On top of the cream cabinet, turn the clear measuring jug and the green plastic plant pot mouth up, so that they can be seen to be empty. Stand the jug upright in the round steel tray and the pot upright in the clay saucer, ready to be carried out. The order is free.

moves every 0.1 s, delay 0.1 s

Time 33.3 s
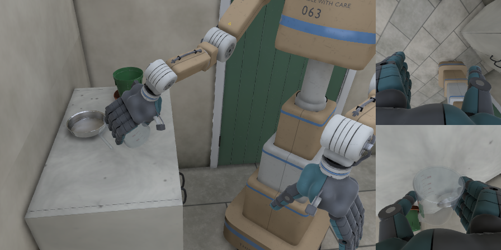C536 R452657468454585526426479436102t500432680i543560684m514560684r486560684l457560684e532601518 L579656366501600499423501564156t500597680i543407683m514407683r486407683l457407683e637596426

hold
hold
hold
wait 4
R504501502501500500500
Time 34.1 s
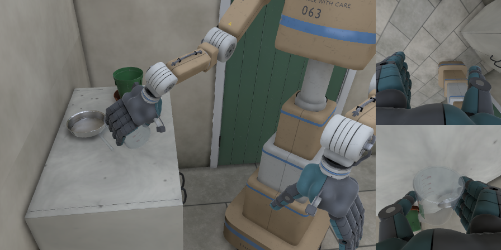C536 R452658468454584527426479436102t500432680i543560684m514560684r486560684l457560684e532601518 L579656366501600499423501564156t500597680i543407683m514407683r486407683l457407683e637596426

R505505501502499499500
R505507501
R503505501
R503504502
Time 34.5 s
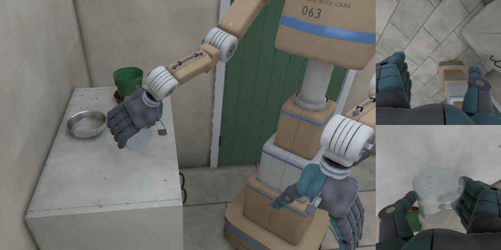C536 R453661468454584528426481435102t500432680i543560684m514560684r486560684l457560684e533601517 L579656366501600499423501564156t500597680i543407683m514407683r486407683l457407683e637596426

R502501501
R502499501
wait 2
R502498502t500507501i500497500m500497500r500497500l500497500
R501499502t500499500i500499500m500499500r500499500l500499500
Ri500501500m500501500r500501500l500501500
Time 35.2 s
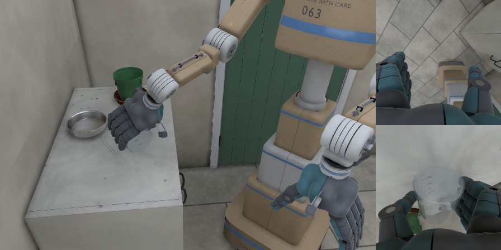C536 R453663468454584528426481435102t500432680i543560684m514560684r486560684l457560684e533601517 L579656366501600499423501564156t500597680i543407683m514407683r486407683l457407683e637596426

R502498501t500499500i500502500m500502500r500502500l500502500
Rt500499500i500503500m500503500r500503500l500503500
Rt500498500i500503500m500503500r500503500l500503500
R502497502t500491500i500510500m500510500r500511500l500510500
R502495502t500487500i500515500m500515500r500516500l500515500
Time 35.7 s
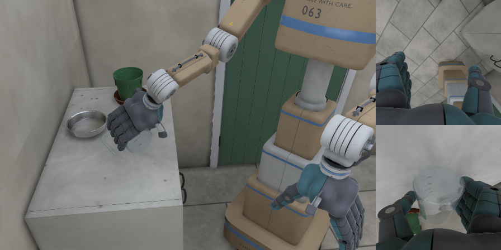C536 R453663468454584528426481435108t500430680i543563684m514563684r486563684l457563684e533601517 L579656366501600499423501564156t500597680i543407683m514407683r486407683l457407683e637596426

R501490500498501498500t500483500i500517500m500517500r500518500l500517500
R499484498496501496500t500483500i500514500m500514500r500514500l500514500
R499474496492500493500t500485501i500517500m500517500r500517500l500517500
R500468495490499490500
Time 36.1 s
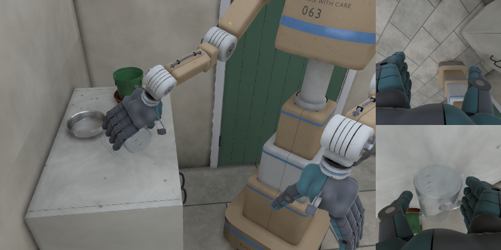C536 R453658467458587525425482437145t500412680i543582684m514582684r486582684l457582684e530600519 L579656366501600499423501564156t500597680i543407683m514407683r486407683l457407683e637596426

R501464495489497489500t500495500
R502466495488495489500t500498500
R502477500487495489500
R501491506487495488500
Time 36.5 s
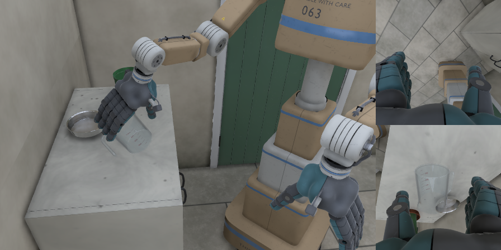C536 R453645464471596507426482435156t500404681i543593684m514593684r486593684l457593684e522596526 L579656366501600499423501564156t500597680i543407683m514407683r486407683l457407683e637596426

R498506513487496488500
R496515518487497489500
R494518522486497489500
R493514523486497490500
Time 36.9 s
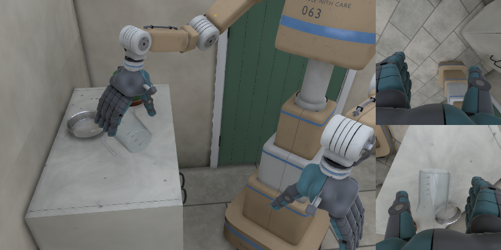C536 R452648468486598490427483434156t500404681i543593684m514593684r486593684l457593684e517596536 L579656366501600499423501564156t500597680i543407683m514407683r486407683l457407683e637596426

R492510521487498492500
R492506518489499494500
R494503513492500496500
R497501509495501498500
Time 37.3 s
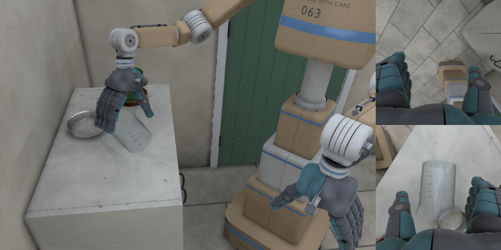C536 R448653476499596471427480435156t500404681i543593684m514593684r486593684l457593684e512596550 L579656366501600499423501564156t500597680i543407683m514407683r486407683l457407683e637596426

R500499505
hold
hold
hold
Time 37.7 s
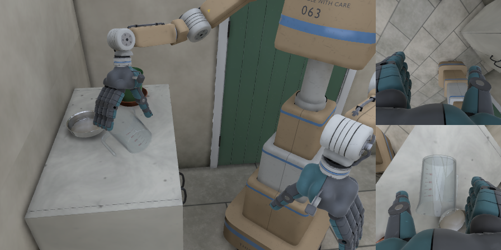C536 R447654478500594467426478436156t500404681i543593684m514593684r486593684l457593684e512595553 L579656366501600499423501564156t500597680i543407683m514407683r486407683l457407683e637596426

R502502498500499500500t500505500i500495500m500495500r500495500l500495500
R503506495t500511500i500489500m500489500r500489500l500489500
R503508494500499500500t500511499i500489499m500489499r500489499l500489499
R503508494t500509498i500490499m500490499r500490499l500490499
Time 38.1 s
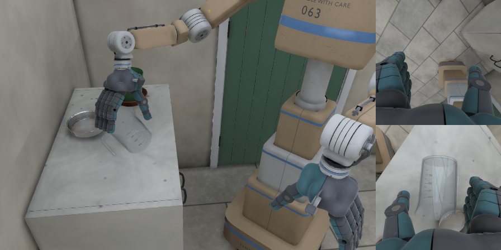C536 R447656477501594467427478436150t500410682i543586684m514586684r486586684l457586684e512595551 L579656366501600499423501564156t500597680i543407683m514407683r486407683l457407683e637596426

R502507496t500509498i500489499m500489499r500489499l500489499
R503506498t500510499i500488500m500488500r500488500l500488500
R503504499t500511500i500488500m500488500r500488500l500488500
R502502499t500512500i500487500m500487500r500487500l500487500
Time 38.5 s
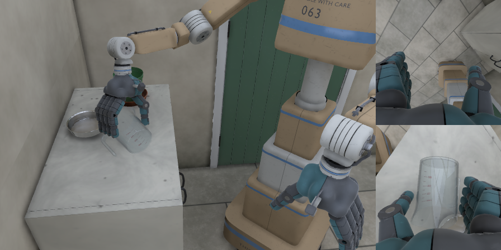C536 R447660475501594467427478435125t500421680i543572683m514572683r486572683l457572683e513596548 L579656366501600499423501564156t500597680i543407683m514407683r486407683l457407683e637596426

R502499500t500512500i500488500m500488500r500488500l500488500
Rt500512500i500488500m500488500r500488500l500488500
Rt500499500i500488500m500499500r500499500l500488500
Ri500488500m500501500r500501500l500501500
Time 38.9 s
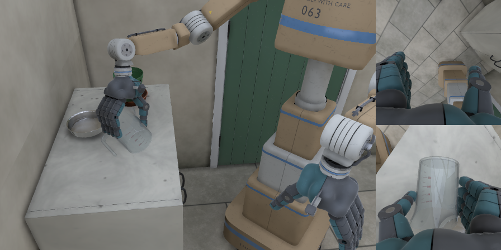C536 R447661474501594467427478435107t500428680i543561683m514561683r486561683l457561683e513596548 L579656366501600499423501564156t500597680i543407683m514407683r486407683l457407683e637596426

Rt500505501i500499500m500499500r500499500l500499500
Rt500512501i500497500m500499500r500499500l500499500
Rt500518501i500495500m500496500r500496500l500496500
Rt500518501i500494500m500495500r500495500l500495500
Rt500516501m500494500r500494500l500494500
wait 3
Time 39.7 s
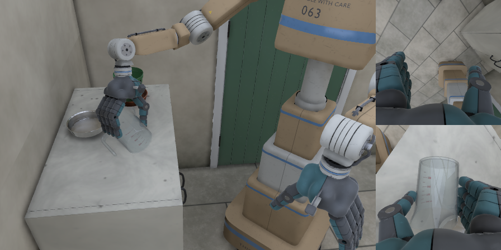C536 R447661474501594467427478435106t500429680i543561683m514561683r486561683l457561683e513596548 L579656366501600499423501564156t500597680i543407683m514407683r486407683l457407683e637596426

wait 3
R502489501
R501480500501500501500
R499475497504498505500
R498477493508497509500
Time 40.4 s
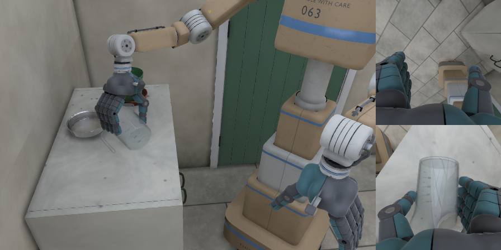C536 R447656474500595469427478435106t500429680i543561683m514561683r486561683l457561683e512595549 L579656366501600499423501564156t500597680i543407683m514407683r486407683l457407683e637596426

R497482490510496512500
R495487490510496514500
R494489491510496515500
R493488492510496515500
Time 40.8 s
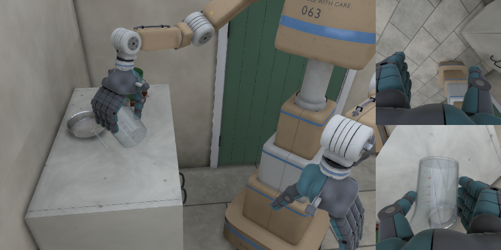C536 R443650470481597484437475426106t500429680i543561683m514561683r486561683l457561683e515596540 L579656365501600499423501564156t500597680i543407683m514407683r486407683l457407683e637596426

R493486493510496515500
R494485493509496515500
R493484494509496515500
R492484496509496515500
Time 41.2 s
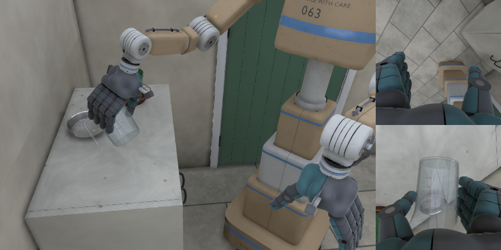C536 R439645467463593494446473420106t500429680i543561683m514561683r486561683l457561683e518597535 L579656366501600499423501564156t500597680i543407683m514407683r486407683l457407683e637596426

R490484499510497515500
R489485502510497515500
R487486506510497515500
R485489511510498515500
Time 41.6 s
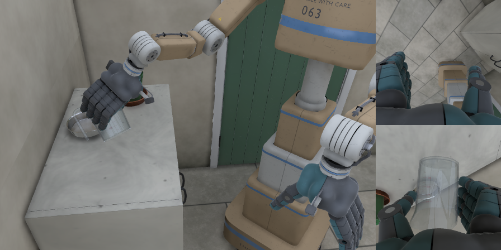C536 R433639468441581506457475413106t500429680i543561683m514561683r486561683l457561683e523600529 L579656366501600499423501564156t500597680i543407683m514407683r486407683l457407683e637596426

R482491514510498515500
R481493517511498514500
R480495519511498514500
R480496520511497514500
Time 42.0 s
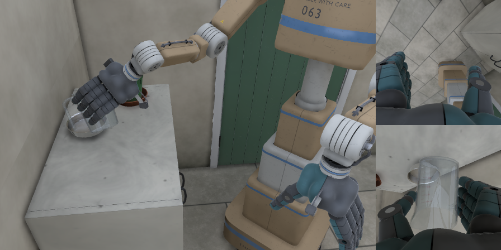C536 R423636474425565516465482408106t500429680i543561683m514561683r486561683l457561683e525602529 L579656366501600499423501564156t500597680i543407683m514407683r486407683l457407683e637596426

R481498521512496513500
R482499522513496513500
R483500522513495512500
R484503521512495511500
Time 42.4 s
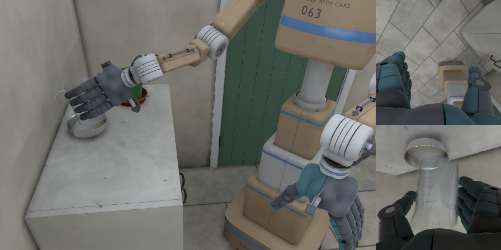C536 R414636483414546521473494404106t500429680i543561683m514561683r486561683l457561683e527605533 L579656366501600499423501564156t500597680i543407683m514407683r486407683l457407683e637596426

R487504517511495509500
R492506513509496507500
R497507508506497504500
R500507504503498502500
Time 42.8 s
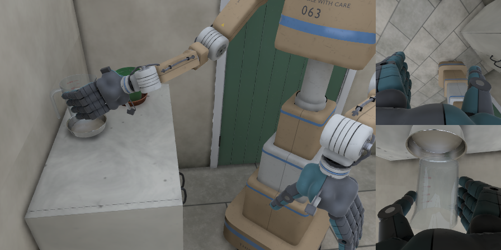C536 R409640489408534521479505402106t500429680i543561683m514561683r486561683l457561683e528607535 L579656366501600499423501564156t500597680i543407683m514407683r486407683l457407683e637596426

hold
R502499502
R502497501
hold
hold
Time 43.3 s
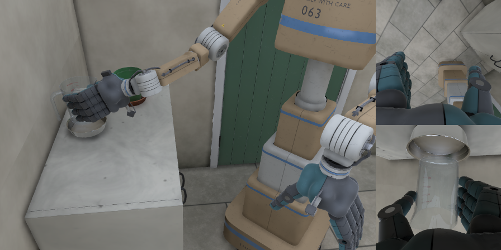C536 R409642489408534521480505402106t500429680i543561683m514561683r486561683l457561683e528607535 L579656366501600499423501564156t500597680i543407683m514407683r486407683l457407683e637596426

R503501501
R503506502
R503510503
R502512503
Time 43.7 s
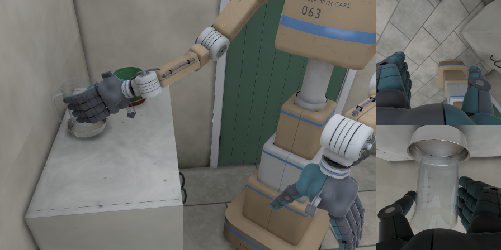C536 R409644489408534520480505402106t500429680i543561683m514561683r486561683l457561683e528607535 L579656366501600499423501564156t500597680i543407683m514407683r486407683l457407683e637596426

R502513502
R503511502
R504509502
R504506501
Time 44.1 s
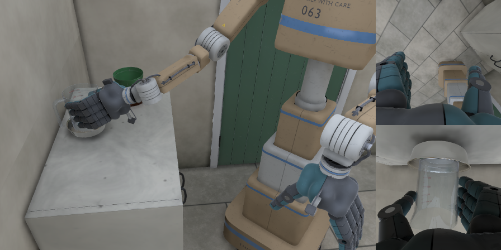C536 R409650490408533521480505402106t500429680i543561683m514561683r486561683l457561683e528607533 L579656366501600499423501564156t500597680i543407683m514407683r486407683l457407683e637596426

R503503501
R503500502
R503498502
hold
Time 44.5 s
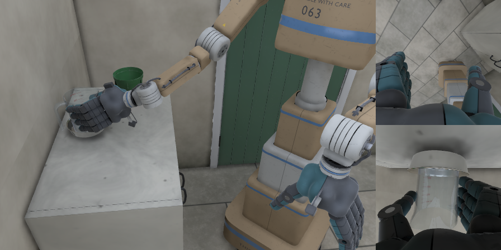C536 R409653490408533520480505402106t500429680i543561683m514561683r486561683l457561683e528606532 L579656366501600499423501564156t500597680i543407683m514407683r486407683l457407683e637596426

hold
R503499502t500508501i500497500m500497500r500497500l500497500
R503500502t500501500i500501500m500501500r500501500l500501500
Rt500499500
Rt500498500i500502500m500502500r500502500l500502500
Rt500498500i500502500m500502500r500502500l500502500
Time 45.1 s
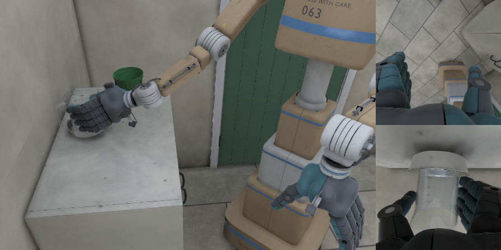C536 R409653490408533520480505402108t500428680i543562683m514562683r486562683l457562683e528606531 L579656366501600499423501564156t500597680i543407683m514407683r486407683l457407683e637596426

R502496501t500497500i500503500m500503500r500503500l500503500
Rt500491500i500510500m500511500r500511500l500511500
R504495501t500487500i500517500m500514500r500514500l500514500
R508493500t500484500i500521500m500519500r500519500l500519500
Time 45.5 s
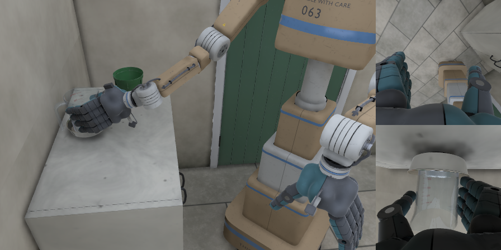C536 R409654490408534520480505402119t500424680i543569683m514569683r486569683l457569683e528606532 L579656366501600499423501564156t500597680i543407683m514407683r486407683l457407683e637596426

R514490498t500483501i500515501m500514501r500514501l500514501
R523485496t500490501i500512501m500512501r500512501l500512501
R530481494t500495501i500506501m500506501r500506501l500506501
R535480493500500501500t500496500i500507500m500507500r500507500l500507500
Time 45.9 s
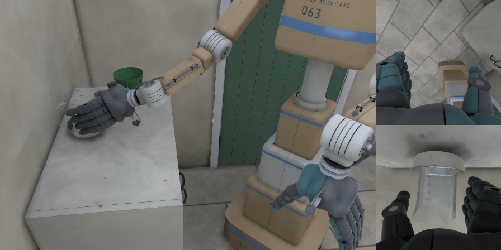C536 R416650488408534520480505402155t500407681i543587684m514587684r486587684l457587684e534613536 L579656366501600499423501564156t500597680i543407683m514407683r486407683l457407683e637596426

R537481493500500502500i500505499m500505499r500505499l500505499
R538481492501501501500
R536480491502502500500
R531482493
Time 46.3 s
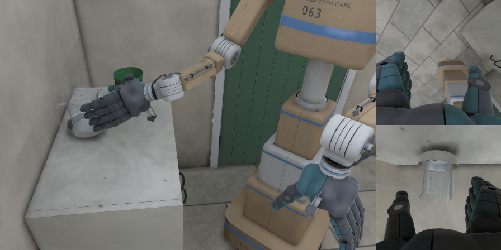C536 R431642484408533520481505402156t500403680i543593684m514593684r486593684l457593684e544619538 L579656366501600499423501564156t500597680i543407683m514407683r486407683l457407683e637596426

R525486495500501500500
R518490498
R512492500
R506495501500500500500
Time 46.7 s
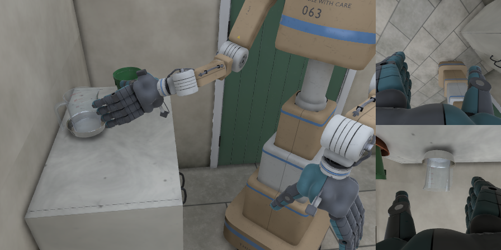C536 R440637482408534521480506402156t500403680i543593683m514593683r486593683l457593683e549622537 L579656366501600499423501564156t500597680i543407683m514407683r486407683l457407683e637596426

hold
hold
hold
hold
